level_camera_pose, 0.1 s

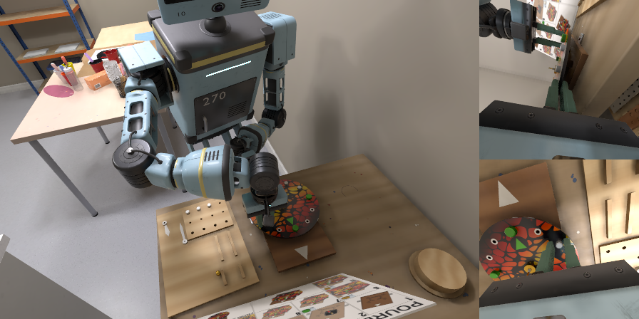R 24 632 396, 0 100 -1, -96 0 -27, 22. L 32 651 556, 44 0 -90, -1 100 0, 6. Base. Camera 685, -5 69 72, 100 8 0
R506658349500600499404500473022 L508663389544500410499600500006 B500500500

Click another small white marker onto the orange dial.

R506657349500600500404500472027 L508663389544500410499600500000
